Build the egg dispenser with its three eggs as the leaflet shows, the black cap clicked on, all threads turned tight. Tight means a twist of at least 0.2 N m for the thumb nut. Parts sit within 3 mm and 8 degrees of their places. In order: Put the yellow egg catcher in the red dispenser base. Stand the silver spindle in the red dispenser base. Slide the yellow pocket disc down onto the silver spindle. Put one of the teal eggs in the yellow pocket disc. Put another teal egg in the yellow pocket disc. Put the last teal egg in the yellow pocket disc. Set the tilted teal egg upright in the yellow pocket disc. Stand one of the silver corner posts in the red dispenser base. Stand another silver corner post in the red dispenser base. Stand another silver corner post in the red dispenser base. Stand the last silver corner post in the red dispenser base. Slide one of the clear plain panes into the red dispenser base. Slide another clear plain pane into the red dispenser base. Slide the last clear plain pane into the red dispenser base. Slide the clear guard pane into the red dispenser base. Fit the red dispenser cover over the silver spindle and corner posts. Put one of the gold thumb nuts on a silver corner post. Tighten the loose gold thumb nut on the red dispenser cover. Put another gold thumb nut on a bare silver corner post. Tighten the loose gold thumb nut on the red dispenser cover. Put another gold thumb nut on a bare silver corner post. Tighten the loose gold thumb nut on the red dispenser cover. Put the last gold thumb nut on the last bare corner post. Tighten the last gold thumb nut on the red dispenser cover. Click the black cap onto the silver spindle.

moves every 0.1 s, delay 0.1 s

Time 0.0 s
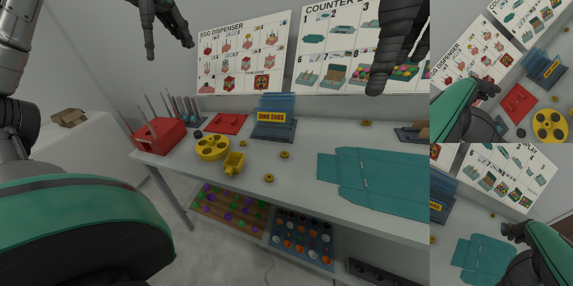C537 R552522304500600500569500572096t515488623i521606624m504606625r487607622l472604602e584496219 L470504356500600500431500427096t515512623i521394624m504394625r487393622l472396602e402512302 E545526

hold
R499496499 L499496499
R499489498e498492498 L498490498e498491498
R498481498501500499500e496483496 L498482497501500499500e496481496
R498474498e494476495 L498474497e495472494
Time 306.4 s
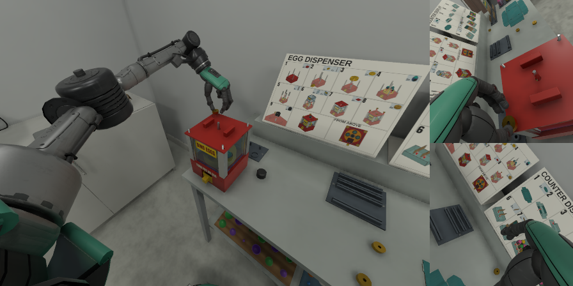C541 R643555274499600499515501599096t515488623i524606624m506606626r490541566l478539560e619534175 L497566378498600498406499535025t513473624i524432625m507432625r490460566l479461560e438529319 E525534

L497508503501449500500t500510502e446498484
L496507502501446500500t501510502
L495507501500447500500t503511502
L496507501500449500500t504511502
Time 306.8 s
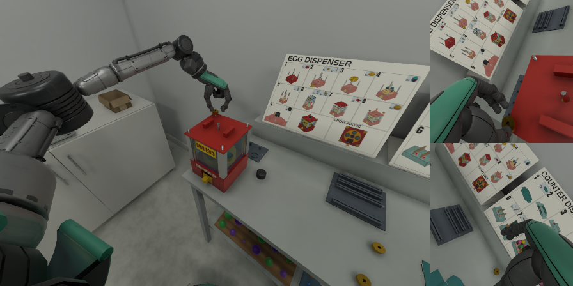C541 R643555274499600499515501599096t515488623i524606624m506606626r490541566l478539560e618534175 L497567379497600499405497470025t511473624i524433625m507432625r490460566l479461560e419527313 E525534

L498505500501449500500t504508501
L500499500502448500500t502495499
L500499499502447501500t501492499e512486504
L499499500502445502500t500489499i500505500m500505500
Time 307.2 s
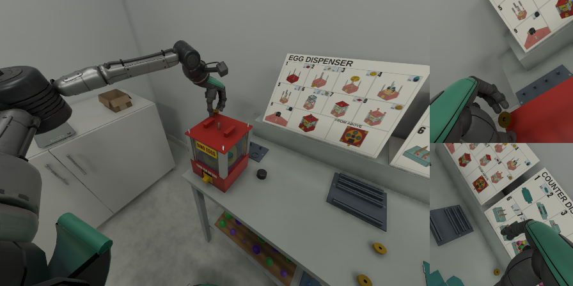C541 R643555274499600499515501599096t515488623i524606624m506606626r490541566l478539560e619534175 L495569379499600496451496413035t515482626i524433625m507432625r490460566l479461560e415524310 E525534

L499499501502443502500e535486512
L499499500502442502500t500493499i500505500m500505500
L499498500502441502500t500498500i500501500m500501500e550491512
L500499499501463502500t501492498i499502499m500502499r500500499l500500499
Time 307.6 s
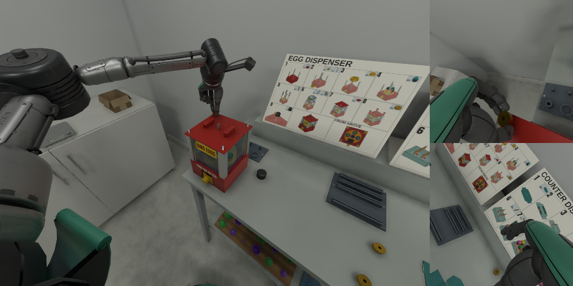C541 R643555274499600499515501599096t515488623i524606624m506606626r490541566l478539560e619534175 L495569379500600497530497405022t514473625i524437626m507436625r490460566l479461560e427519315 E525534

L501499500500507501500t502487496i499505498m499505497r500500497l501500497
L500499501499542500500
L499498501499556499500t502492498i499504499m500505498r500500497e455507489
L500499501499558498500t501490498r500500497l501500498
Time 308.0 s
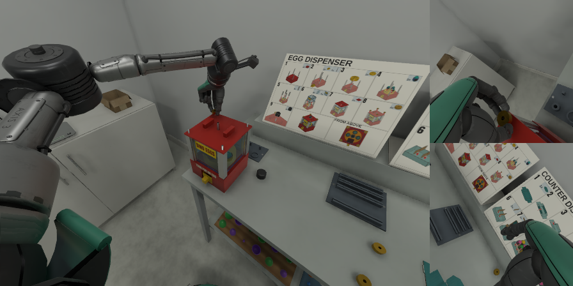C541 R642555274499600499515501599096t515488623i524606624m506606626r490541566l478539560e618534175 L495569378499600497542498409019t515471624i524438625m506436625r490460564l479461558e428519315 E525534

L502499501499557498500t499488497i499505499l500500498
L502499501500555498500t499486496m500505498r500500497l500500498e478510492
L502499501500553498500r500500497l500500498
L502499501499551498500l500499498
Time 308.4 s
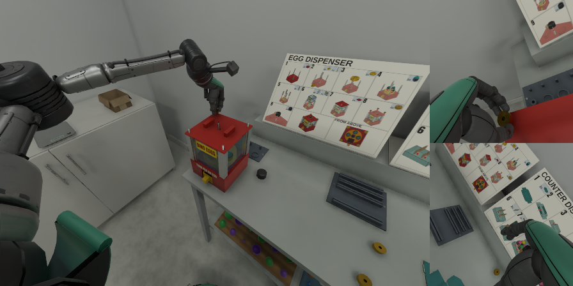C541 R643555274499600499515501599096t515488623i524606624m506606626r490541566l478539560e619534175 L495569378497600497453496412018t516472624i523439625m506438624r490460561l479461555e415523310 E525534

L502499501499551498500r500499497l500499498
L503499501499551497500
L503499501498553497500t499486496m500504499l500499498
L503499500498555498500t498487496m500503499r500499499e549504518
